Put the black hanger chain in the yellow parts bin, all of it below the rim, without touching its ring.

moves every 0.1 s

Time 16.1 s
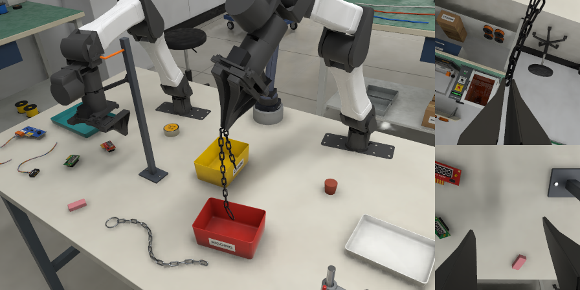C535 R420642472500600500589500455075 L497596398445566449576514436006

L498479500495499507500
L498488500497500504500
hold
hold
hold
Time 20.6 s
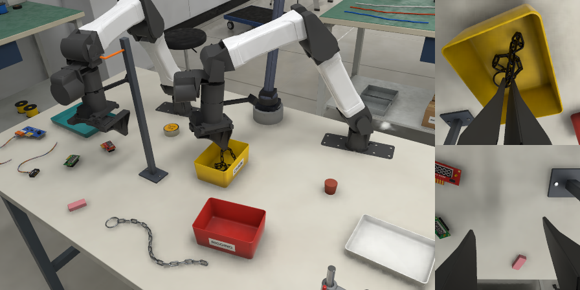C535 R420642472500600500589500455075 L495655462487599495541500409007

L501522501499500502500
L501526501499500502500
L501525500499500502500
L501521500
L501513500
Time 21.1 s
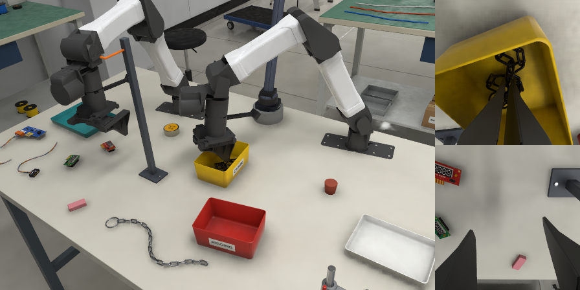C535 R420642472500600500589500455075 L495665463485599493541500409007

hold
hold
hold
L501501500500500500514
hold
hold
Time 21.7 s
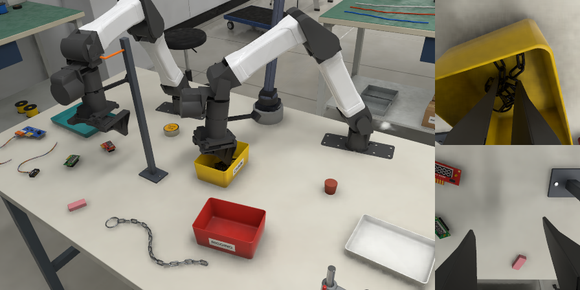C535 R420642472500600500589500455075 L495666463485599494541500409021

hold
L500495500
L500486500
L500473500499500500511
L502460501
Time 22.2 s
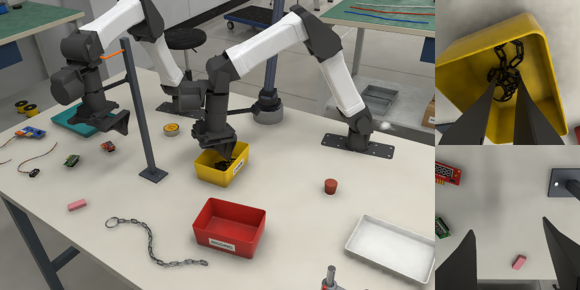C535 R420642472500600500589500455075 L495660463485599493541500409031

L508452502500500499536
L515449503501500498500
L519455504501500498522
L517465505501500498500
L512478504
